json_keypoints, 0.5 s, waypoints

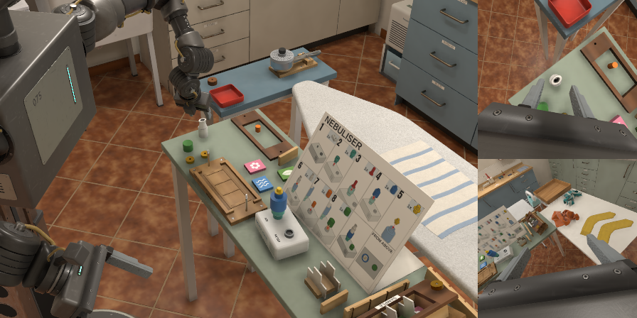R 449 -424 470, 81 15 -56, 16 -99 -2, 110. L 289 569 103, 7 44 -89, 99 -16 0, 50. Camera 705 -917 1213, -14 75 -65, 98 18 -1
{"right": {"points": [351.2, -441.8, 537.7, 438.6, -360.0, 472.1, 459.5, -488.2, 468.9]}, "left": {"points": [280.1, 516.0, 210.4, 323.7, 563.5, 103.3, 254.4, 575.0, 103.2]}}

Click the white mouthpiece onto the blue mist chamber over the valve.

{"right": {"points": [351.3, -441.4, 537.8, 438.8, -359.8, 472.1, 459.5, -488.1, 468.9]}, "left": {"points": [281.7, 535.4, 138.3, 325.3, 582.8, 31.1, 256.0, 594.3, 31.1]}}
